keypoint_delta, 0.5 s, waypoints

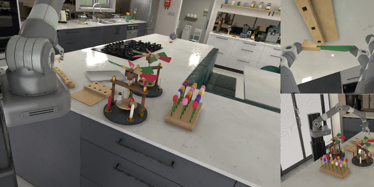R -565 447 1339, -6 97 25, -94 3 -35, 113, tips 0 -71 176, 30 95 176, 0 65 178, -30 102 174. Base. Camera 569, 6 43 90, 99 -14 0

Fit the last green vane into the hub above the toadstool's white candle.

R544450446529500416553499578t500518501i500500500m500473499r500496501 B500500500
